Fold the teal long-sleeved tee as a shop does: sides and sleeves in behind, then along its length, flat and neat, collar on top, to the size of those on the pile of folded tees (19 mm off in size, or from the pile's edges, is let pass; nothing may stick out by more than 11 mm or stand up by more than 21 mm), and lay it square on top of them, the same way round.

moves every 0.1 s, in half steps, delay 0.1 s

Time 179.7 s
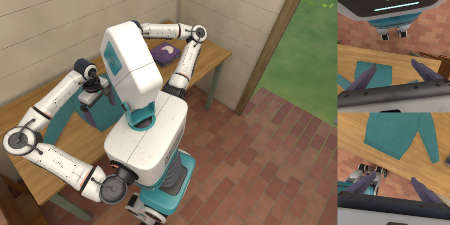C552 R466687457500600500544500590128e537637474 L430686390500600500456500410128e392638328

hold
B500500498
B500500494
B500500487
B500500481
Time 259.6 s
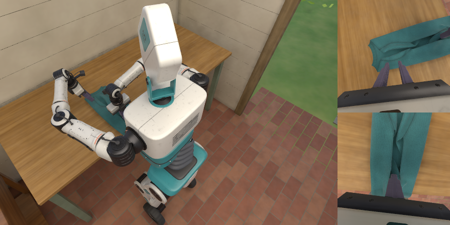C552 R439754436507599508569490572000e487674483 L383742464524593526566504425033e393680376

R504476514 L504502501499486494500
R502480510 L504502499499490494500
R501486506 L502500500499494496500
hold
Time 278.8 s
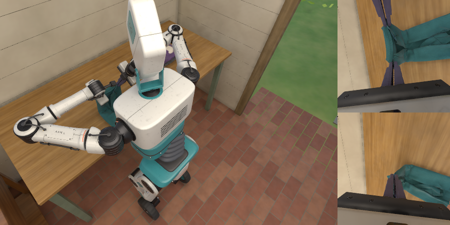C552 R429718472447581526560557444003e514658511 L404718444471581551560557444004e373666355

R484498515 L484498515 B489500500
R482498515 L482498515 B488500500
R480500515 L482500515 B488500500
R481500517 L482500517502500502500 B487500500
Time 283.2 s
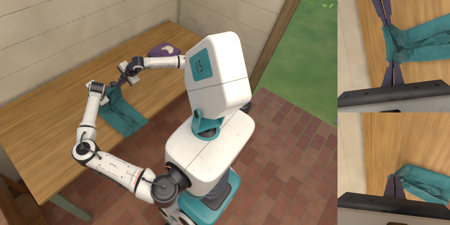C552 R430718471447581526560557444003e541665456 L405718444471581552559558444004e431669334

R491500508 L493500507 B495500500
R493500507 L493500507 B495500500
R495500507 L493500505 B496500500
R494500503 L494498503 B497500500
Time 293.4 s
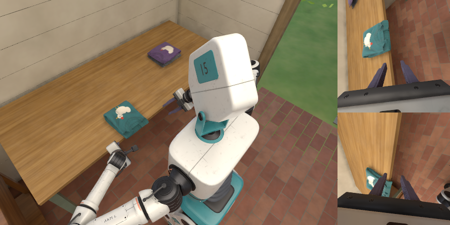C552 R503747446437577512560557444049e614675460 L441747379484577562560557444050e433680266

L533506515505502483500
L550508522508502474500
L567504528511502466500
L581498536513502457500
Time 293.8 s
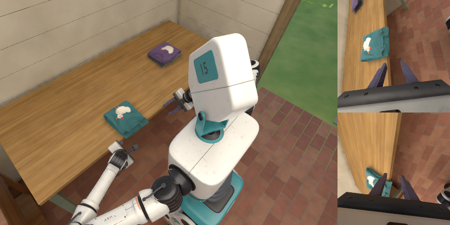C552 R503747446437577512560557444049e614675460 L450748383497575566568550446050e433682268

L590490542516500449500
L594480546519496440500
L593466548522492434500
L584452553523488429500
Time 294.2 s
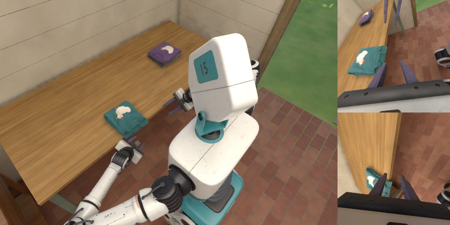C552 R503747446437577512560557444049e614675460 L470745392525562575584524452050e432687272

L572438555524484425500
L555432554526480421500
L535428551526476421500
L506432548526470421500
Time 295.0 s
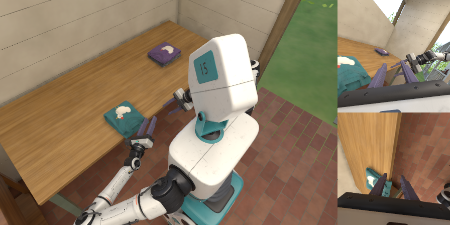C552 R503747446437577512560557444049e614676460 L478720413518493598571432482050e437707281

L412528496510448436500e532556509
L412550482505446441500e535552506
L418568469501446445500e537550504
L428580457496448452500e537546502
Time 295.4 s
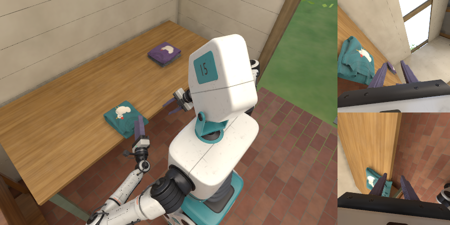C552 R503747446437577512560557444049e614675460 L461726412479488597539408497050e442716282

L441588449493450457500e535542502
L454588443490454463500e533536501
L466582441489460469500e530530499
L477572445490466475500e528526499
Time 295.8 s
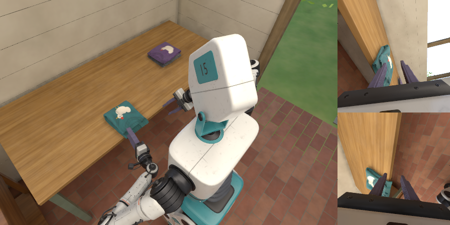C552 R503747446437577512560557444049e614675460 L447747399441508580501401511050e451726282

L488560451491472479500e524522500
L493548459492478485500e518516501
L495532470494484489500
L498518486497490494500
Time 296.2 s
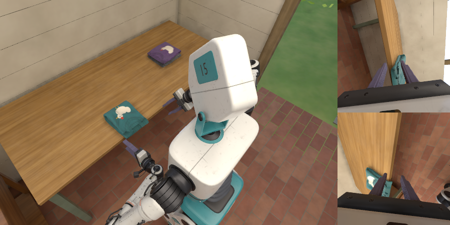C552 R503747446437577512560557444049e614675460 L444759389428522566484403516050e455730281

hold
L500500500
hold
hold
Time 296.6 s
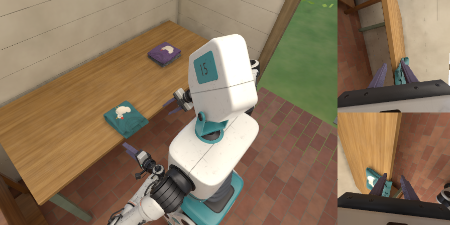C552 R503747446437577512560557444049e614675460 L444761388427524564482403516050e456731282

hold
R499504492496500501500
R494508475486500502500
R488514451474500504500
R483518430462500506500
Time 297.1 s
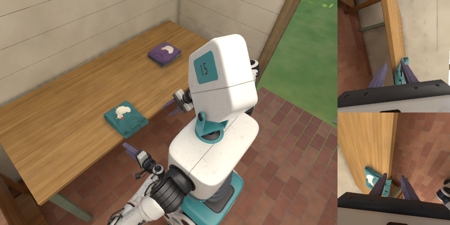C552 R501749441436577504559552438049e613676460 L444761388427524564482403516050e456730282

R477516410451502508500
R473508395438506508500
R469498385429510509500
R463484386419516511500e480540501
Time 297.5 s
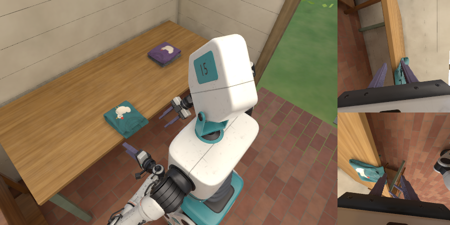C552 R495750418431567474553523418049e608680462 L444761388427524564482403516050e456730282

R457470398411522510500e482548499
R452458417406530509500e477548498
R446452444404538507500e477552494
R443456475404544505500e480558489
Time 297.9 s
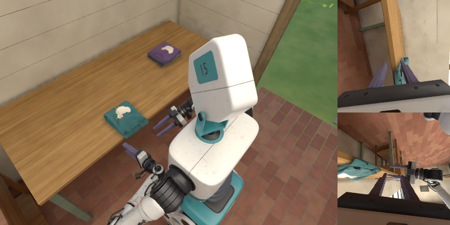C552 R485742400418535454533463413049e603691461 L444761388427524564483403516050e456730282

R447468509405550503500e483560484
R454486540411556502500e487560480
R463510561417558499500
R478534575424560494500
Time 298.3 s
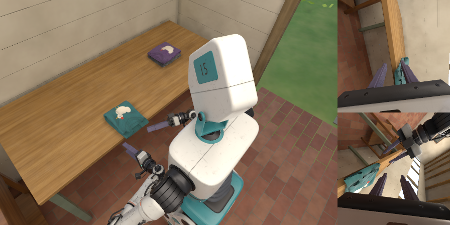C552 R474739407403509477504413450049e600704457 L444761388427524564482403516050e456730282

R495552580432560493500
R510566575442556491500
R519572566452550490500
R525570553462544490500e498532478
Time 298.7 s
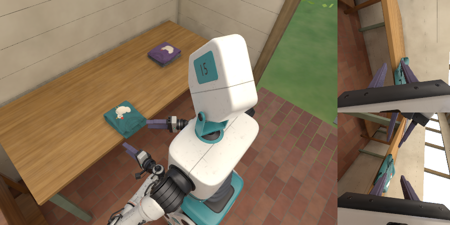C552 R475753423402513514486401497049e600715450 L444761388427524564482403516050e456730282

R527560540470536491500
R523544527481526493500
R515526516489514496500
R507510505
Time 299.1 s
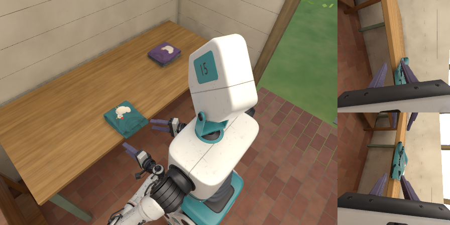C552 R480763430407522531483403516049e601719447 L444761388427524564483403516050e456730282

hold
hold
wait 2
R496498501500502500503 L503500506500500500503
R494498501502504500508 L506500515500498500507
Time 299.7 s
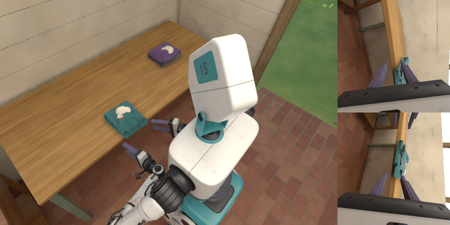C552 R480763430407522531482403517049e600719447 L444761388427524564483403516050e456731282

R490496500502504500500 L508502525500498502500
R488496502502504502505 L509502533500498502506
R486496502502504502500 L510500535500496502500
R484498501502504502505 L508500535500496502505
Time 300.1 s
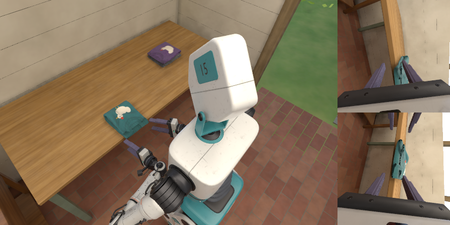C552 R478762430408521534484403516063e598721446 L446761394425523563483403516062e459735289

R482496503502506502500 L506500536503496504500
R480496501502506502500 L504500536503496504500
R476498502504506501500 L504498538500496502500
R474496502504506501500 L504498540501496504503
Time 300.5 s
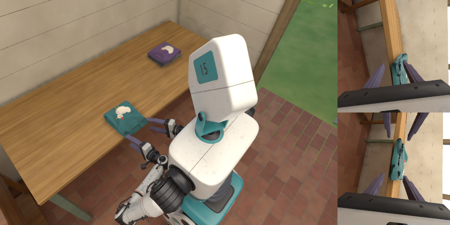C552 R474761430410519538485402514068e593725444 L447761402423520560485402514067e463738298

R474496504504506501500 L500498536503496504500e509504541
R477496508504506501503 L493496530502496502500
R481492509502504502500 L489492520
R487490508 L490490512500500500500
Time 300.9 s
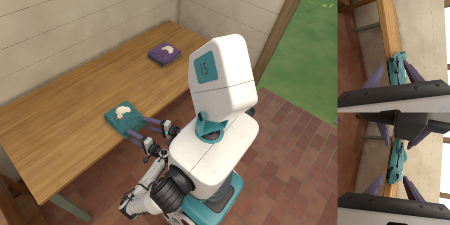C552 R468760431411517543487402512068e588727442 L447760410420518558487402512070e465738306

R495494505 L495494505
R498498502
hold
hold
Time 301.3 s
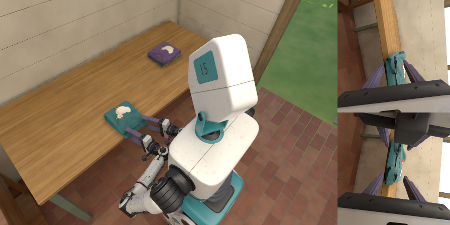C552 R467759433411516543487401512071e588727442 L446759411420518558487402512070e464738306

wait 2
R502496500500500500495e497496505 L500496500500500500496
R502490500500500500489e497494507 L500492500500500500490
R502490498 L502490498
R502490498500500500484 L502490498500500500485
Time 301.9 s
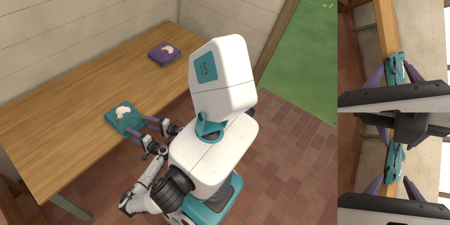C552 R467758432411517543487402512071e587726443 L446758411420518558487402512070e464738306

R504490497 L504490497
R504490497500500500495 L504490497500500502495
R502488498 L502490498
R500488498500500500495 L500488500500500500495
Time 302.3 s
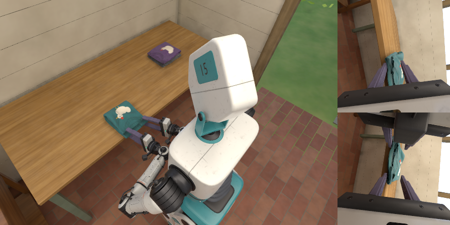C552 R468755432411517543487402512050e588725444 L446755410420517558488402512050e464738305

R498488500 L498486502
R496488503 L496488503
L498494502
hold
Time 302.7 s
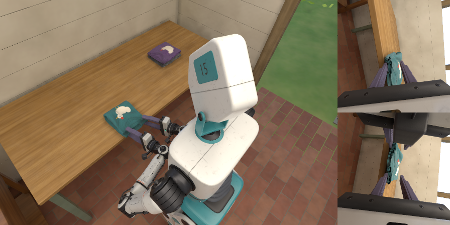C552 R468753432411517543487402512045e588725444 L446753410420517558487402512045e463738306

hold
R497500505500498500500 L498500502
R495500507 L495500505500498500500
R493500507498496500500 L493500507
R493500505498494500500 L493500507500498500500
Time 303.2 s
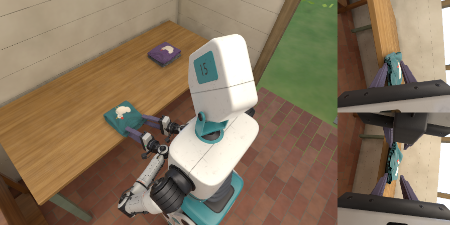C552 R467753433411517542487402512045e588724445 L445753411420517557487402512045e463738307

R493500505 L493500505500498500500
R493500505500496502500 L493500505500498500500
R493500505500494502500 L493500505500498500500
R495500507 L495500507500498500500
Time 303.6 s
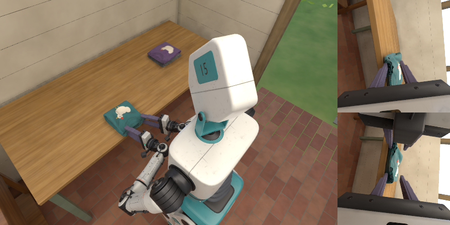C552 R465753434409516538488401512045e588723447 L444753412419517556487402512045e464738308

R497500505500498500500 L497500505
hold
hold
hold
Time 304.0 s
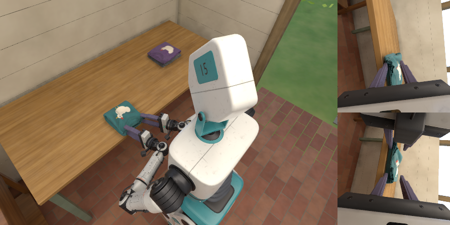C552 R465753435409516537488401512045e588722447 L443753413419517555487402512045e464738309

R496502503490500489500 L496502503491498491500
R495502505481498481500 L493504505481498481500
R493500507478498477500 L493504507478498477500
R493502505478498477500e482460529 L495502507478500477497e490488524
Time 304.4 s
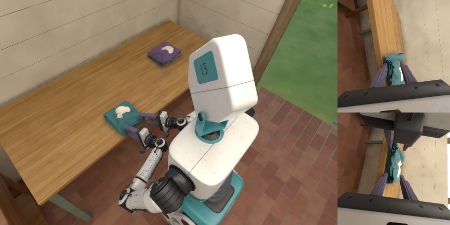C552 R464754436410528534478405521045e588720449 L442754414420530552478405521045e464737310

R493504505478498477500e480458529 L495504507478500477500
R495506507478498477497e480460526 L495504505478498479500
R495504505478498477500 L495506505478498479500
R494504503478498477500 L495506505480498477495
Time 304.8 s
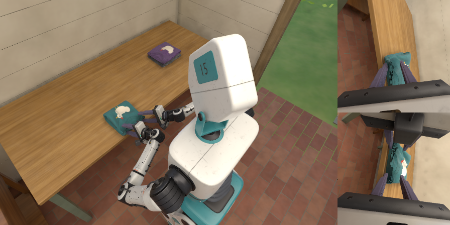C552 R462754437417550526460416537041e583709456 L441755415428553544461416538042e462734318

R494506503478498477500 L495506505480498477500
R496508503478498479497 L497506507478500479500
R497508505476498479500 L497506505478500479500
R496508503476498478497 L497506505478498477496
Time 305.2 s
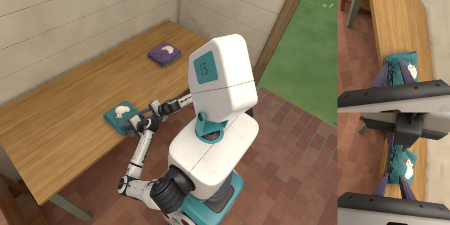C552 R461756438427566515447431550039e578701460 L440756417438571533447431550040e461731326

R496508503478498477500 L496508503478498477500
R498506502478500479500 L496508503481500481500
R498502500486500488500 L498504502488500488500
hold
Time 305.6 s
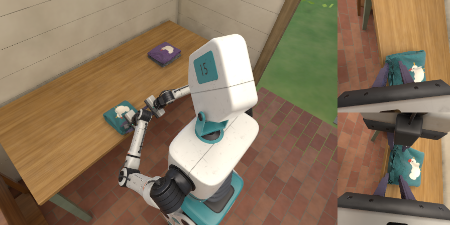C552 R461757439436577504439447558036e574695462 L439757417449583522438447558036e461727333

R502502500500500498500
hold
hold
R500502500497500496497 L500502500495500497497
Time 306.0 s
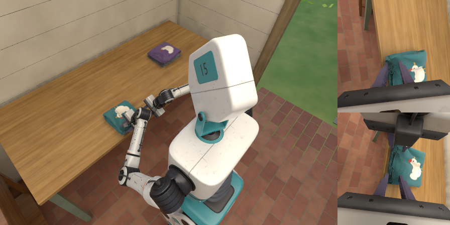C552 R461757438437578503438447558036e573695462 L439757417449583522438447558036e461727333

R500504500492500491504 L500504498492500491493
R500504500490500489500 L502504498490500489500
R502504498491500491490 L502504500491500491490
R504504497493500493500 L504504499495500493500
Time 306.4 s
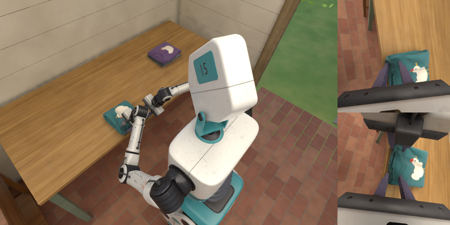C552 R461758438442582498435455561026e571693462 L440758417455588516435455561026e461725336

R504504497497500496494 L504504497497500496493
R503502495500500498500 L503504495498500498500
R503504495500500498495 L503502495498500500495
R504502497e500494502 L504502497500500500500
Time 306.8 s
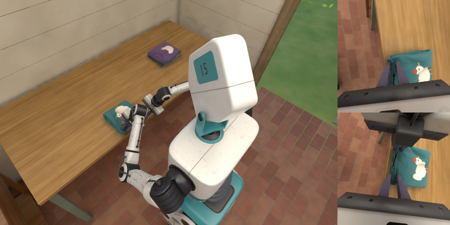C552 R462758437444583497434458562015e571693462 L440759416456589514434458562014e462725337

R504502497500500500495e502494502 L504504497500500500496
R504502497 L503504495
R503506495 L503502495500500500497
R504504497 L502502498
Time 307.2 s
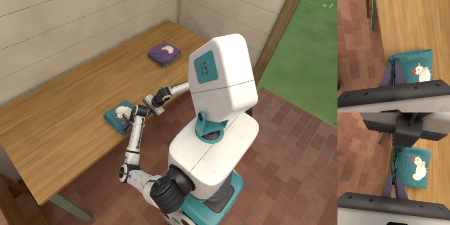C552 R462759437444583497434458562011e571693462 L441759415456589514434457562007e462725336

hold
hold
R500502500500500500496 L500502500500500500497
hold
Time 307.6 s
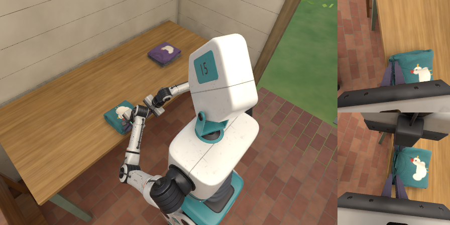C552 R463759437444583497434457562011e571693462 L441759415456589515434457562006e462725336

R500500500500500500496
hold
hold
L500502500500502498508
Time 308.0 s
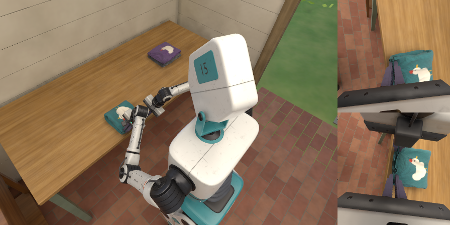C552 R463758437443582497434457562007e571693462 L441759415456589515434457562006e462726336

L500502500500502498490
hold
hold
hold
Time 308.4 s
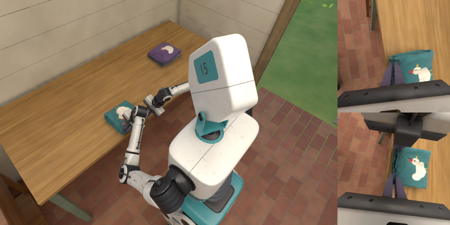C552 R463758437443582497434457562007e571693462 L441759415457589515434458562006e462726335

hold
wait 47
R500498500 L500496500
R500492500 L500488500
R500482502 L500480502500500500500
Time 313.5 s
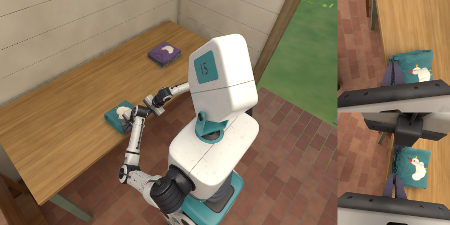C552 R463758437444583497434457562007e571692462 L441758415457589515434457562005e461725336

R498474502500500500500 L500474502500500502500
R498470502500500502500 L498470502
R496470503502500502500 L496470503502498502500
R494472503502500502500 L495470505502498502500
